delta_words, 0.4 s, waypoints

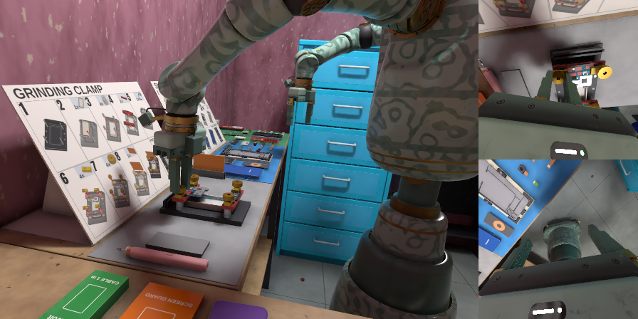R 235 160 1166, 0 100 0, 70 0 71, 110. L -111 242 634, 0 100 1, 53 0 85, 22. Base. Camera 310, 2 27 96, 100 -7 0

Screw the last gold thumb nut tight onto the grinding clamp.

R right 0 L right 1 up 1 tipnear 1 cw 54 tipleft 1 close 10 B500500500
